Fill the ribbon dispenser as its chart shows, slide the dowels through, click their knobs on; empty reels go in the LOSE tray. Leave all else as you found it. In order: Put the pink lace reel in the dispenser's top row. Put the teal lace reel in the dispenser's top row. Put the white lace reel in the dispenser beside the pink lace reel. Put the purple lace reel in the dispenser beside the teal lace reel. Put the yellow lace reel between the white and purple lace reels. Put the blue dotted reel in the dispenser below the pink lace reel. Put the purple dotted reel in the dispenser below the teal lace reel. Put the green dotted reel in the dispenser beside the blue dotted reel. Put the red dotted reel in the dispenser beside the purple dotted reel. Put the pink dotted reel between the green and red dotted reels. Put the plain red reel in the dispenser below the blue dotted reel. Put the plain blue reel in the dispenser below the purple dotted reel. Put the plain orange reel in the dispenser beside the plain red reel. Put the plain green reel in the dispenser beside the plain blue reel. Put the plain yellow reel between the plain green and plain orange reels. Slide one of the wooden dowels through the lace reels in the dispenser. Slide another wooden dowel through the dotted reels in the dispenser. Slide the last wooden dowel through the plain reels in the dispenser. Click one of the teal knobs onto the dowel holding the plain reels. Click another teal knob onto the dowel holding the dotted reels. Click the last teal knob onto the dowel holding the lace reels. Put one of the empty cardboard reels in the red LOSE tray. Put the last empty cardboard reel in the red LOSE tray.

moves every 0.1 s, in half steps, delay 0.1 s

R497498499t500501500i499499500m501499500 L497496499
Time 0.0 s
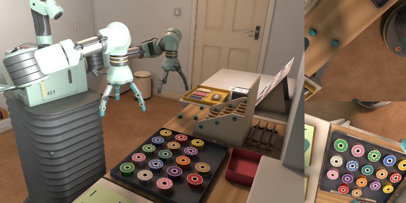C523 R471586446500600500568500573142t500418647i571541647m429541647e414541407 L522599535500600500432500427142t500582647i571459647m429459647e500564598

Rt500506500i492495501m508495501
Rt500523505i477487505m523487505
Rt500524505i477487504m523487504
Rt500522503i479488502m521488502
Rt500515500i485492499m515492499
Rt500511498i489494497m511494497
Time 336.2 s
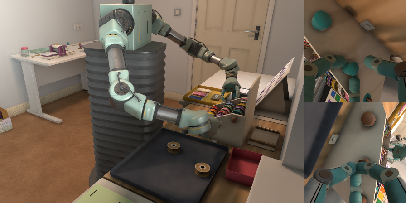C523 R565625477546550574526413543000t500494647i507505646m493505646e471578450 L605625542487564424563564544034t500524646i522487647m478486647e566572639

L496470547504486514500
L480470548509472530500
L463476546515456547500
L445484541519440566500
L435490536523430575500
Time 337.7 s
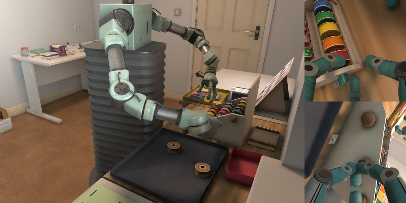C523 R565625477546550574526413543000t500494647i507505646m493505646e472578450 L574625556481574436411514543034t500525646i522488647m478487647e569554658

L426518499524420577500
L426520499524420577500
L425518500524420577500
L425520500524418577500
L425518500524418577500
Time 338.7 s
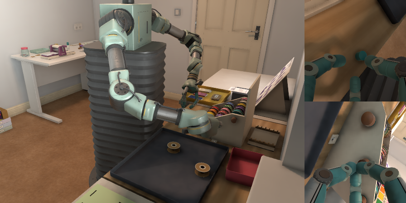C523 R565625477546550574526413543000t500494647i507505646m493505646e472578450 L546633555474572435455432442034t500525646i522488647m478487647e566562657

L478502502508474524500
hold
hold
hold
Rt500503498 L498498501
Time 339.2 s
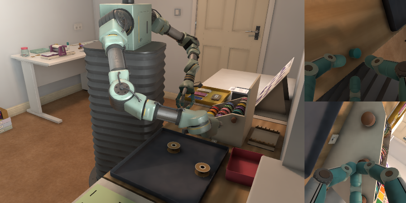C523 R565625477546550574526413543000t500494647i507505646m493505646e472578450 L542634555474571434474430434034t500525646i522488647m478487647e563567659

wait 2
Rm504497498 L496500498
L493504493
Rt500504498 L489510483
L487514475500502500500
L484520467
L481524462
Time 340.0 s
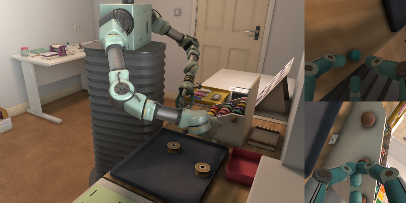C523 R565625477546550574526413543000t500494647i507505646m493505646e472578450 L541636553474571434474430434034t500525646i522488647m478487647e563568657

L482526464e485542465
L483524466
L487518475499500498500
L491510485e486526485
L495504491e489518493
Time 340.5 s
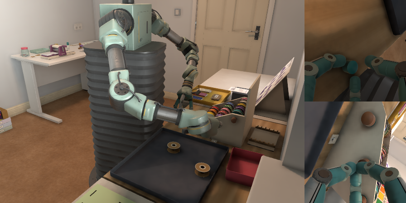C523 R565625477546550574526413543000t500494647i507505646m493505646e472578450 L538640546474571435474430434034t500525646i522488647m478487647e561575650

hold
hold
hold
hold
R494494494 Lt500493501i492504500m508505500
R492488486 Lt500497500i498501499m502502499
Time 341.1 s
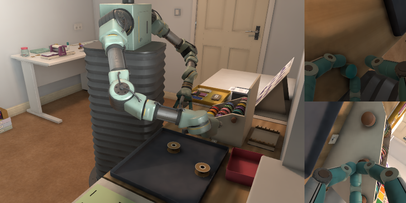C523 R565625477546550574526413543000t500494647i507505646m493505646e472578450 L538642544474571434473430434034t500525646i522488647m478487647e559578649

R497476469 Lt500495498i493504497m507505497
R513466457 Lt500495500i499501500m501501500
R544454449 Lt500496501i501499501m499499501
R569448452 Lt500497501
R579454468 L499496503t500499499i497501499m503501499
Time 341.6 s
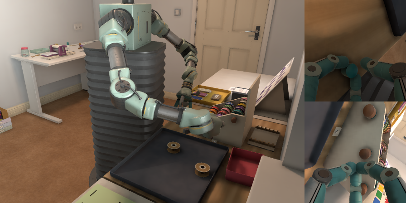C523 R567621470546550574526413543000t500494647i507505646m493505646e475575449 L538642544474571434473430434023t500517647i518490647m482490647e559578649

R573466488 L500492504t500495497i491505496m509505496
R552482503 L501480509t500492496i486508494m514508494
R530492510500500500500 L503464512499502498500t500491496i485508493m515508493
R512496512 L514450515496510490500
R503498508 L527444516494522478500t500496498
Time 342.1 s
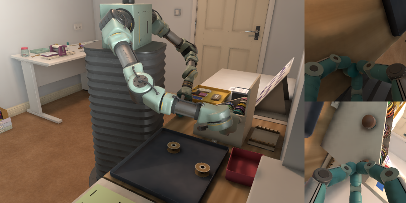C523 R579616466545550574526413543000t500494647i507505646m493505646e489571452 L538640545474571434474429434015t500511644i516494646m484494646e559577651

L549446519490542461500m514504493
L566452520485558446500
L582456518482572433500i486504493
L590462517480580425500m514503494
L593462518479584421500
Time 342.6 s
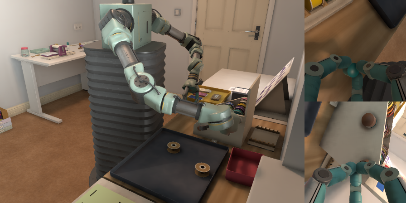C523 R580616467545550574526413542000t500494647i507505646m493505646e490572452 L548630548475573437439437452014t500510644i516494646m484495645e566565653

L595464517480586418500
L595464517479586417500
L595464517477586418500
L595464517477586418500
L593464518479586417500
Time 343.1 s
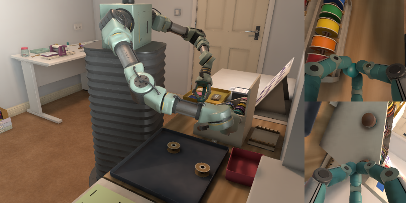C523 R580616467545550574526413542000t500494647i507505646m493505646e490572452 L565624551480577439403475500014t500510644i516494646m484494646e571554654

L594466515481584416500
Ri496497498 L594468512480582414500
L594474503479580412500i485503494
L593480494479578412500
L594486484478578410500
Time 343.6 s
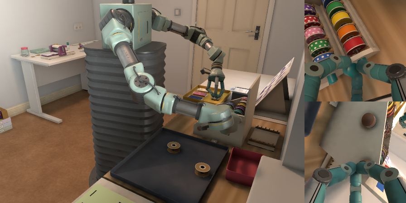C523 R580616467545550574526413542000t500494647i507505646m493505646e490572452 L587617554490577437427537557014t500510644i516494646m484494646e571553656

L593490475478578410500i485504493
L593494471478578410500m515502494
L594496470478576410500
L594496470478576410500
L590496470478574410500
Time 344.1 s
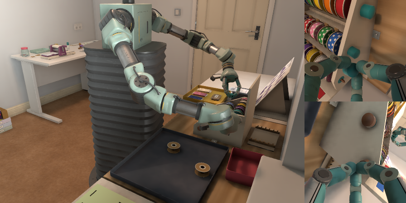C523 R580616467545550574526413542000t500494647i507505646m493505646e490572452 L606615549498570428497572570014t500510643i516493646m484494646e569561650

L580496467479568417500t500497499
L568496465480562425500m515503493
L543496459486548443500
L517496459490532461500
L498496463495518477500
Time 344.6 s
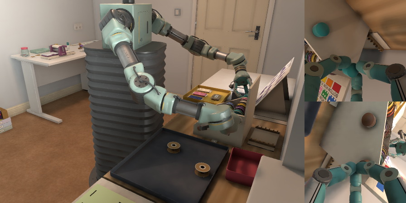C523 R580616467545550574526413542000t500494647i507505646m493505646e490572452 L623615542498560420562564545014t500510644i516493646m484494646e569568633

L490496473
L491496485
hold
hold
hold
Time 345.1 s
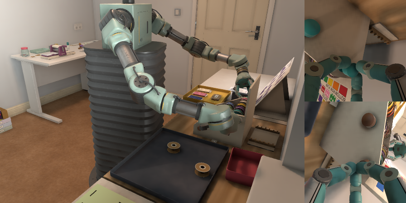C523 R580616467545550574526413542000t500494647i507505646m493505646e490572452 L622615536497558419572558539014t500510644i516493646m484494646e569569628

hold
Li484503492m515502493
hold
R499494506
Li485503493m515502494
hold
Rm504497498 Li484503493
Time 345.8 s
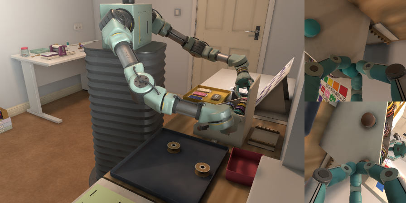C523 R580615468545550574526413542000t500494647i507505646m493505646e490572452 L622615536497558419572558539014t500510644i516493646m484494645e569569628

hold
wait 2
R499498503 L496498500
R500498504 L493498497t500498499
R503498508 L491498494
R504496510 L490498492
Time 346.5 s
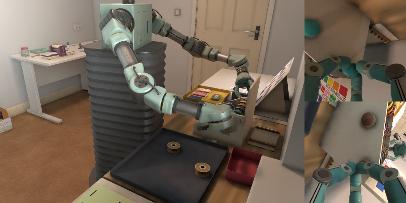C523 R580616468545550574526413542000t500494647i507505646m493505646e490572452 L622615536497558419572558539014t500510644i516493646m484494646e569569628

R502496511 L490498492m516502493
R502496511 L490498492
R501498509498502501500 L490498492
L494498494498500501500
hold
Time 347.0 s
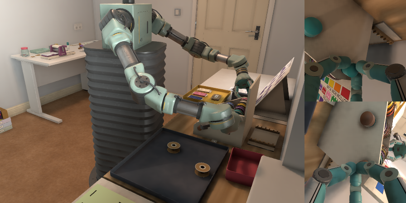C523 R581616469545550574526413543000t500494647i507505646m493505646e490572453 L621615534497558419572558539014t500510644i516493646m484493646e569569627

R499496503500500500500 L497498499
hold
hold
R498496504
hold
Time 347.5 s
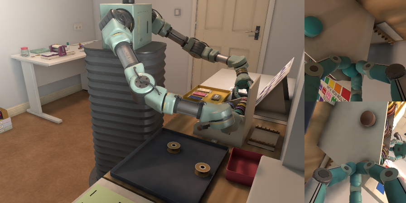C523 R582616469546550573527414543000t500494647i507505646m493505646e490572453 L620615533497558418571558539014t500510644i516493646m484493646e568570626

R499496506 L497496502t500491495i475508485m524507486
R501494509 L494496499t500480486i463515471m536514472
R504494514 L492496495t500476482i459518462m540517464
R507494519 L490496492t500481486i459518462m541517464e500496493
R509494523 L487496487t500484489i458518462e501496490
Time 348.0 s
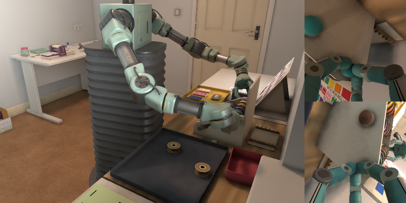C523 R582615470546550573527414543000t500494647i507505646m493504646e490572453 L620615533497558418571558539008t500503640i515494645m485495645e568570626

R512494528 L484496482i458517462m541516464e502496487
R514494531 L481496477t500484489
R518496536i497500499 L479496473t500484489
R519496538m503501499 L477496470t500480485i462518466m538517466
R520498540t500506497 L476494468
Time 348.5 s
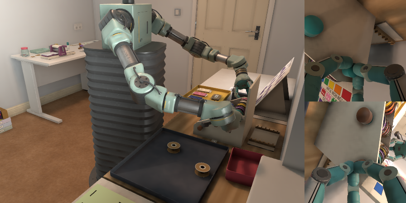C523 R583615471546551573527414543000t500491648i507500644m493500644e490572453 L620616532498559419571557540008t500505640i515496645m485497644e569569627

R520498540m503504500 L475494466
hold
Rt500507497i498505502m502506502 L476496468
Ri498506502
hold
Ri499507502
